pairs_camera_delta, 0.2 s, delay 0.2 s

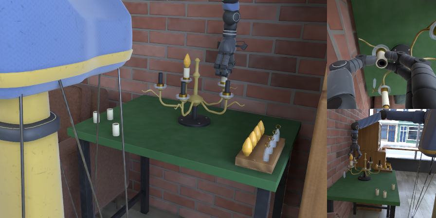R 282 -152 1501, -6 96 28, -54 21 -82, 17, tips 0 -23 159, 15 16 160, -15 17 160. Base. Camera 520, 2 -95 -32

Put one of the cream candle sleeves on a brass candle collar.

position x=+0 y=-47 z=-16 grip=+11 thumb thumb_x=+0 thumb_y=-6 thumb_z=+0 index index_x=+0 index_y=+7 index_z=+0 middle middle_x=+0 middle_y=+7 middle_z=+0 | base forward=+0 left=+0 turn_left=+0.0
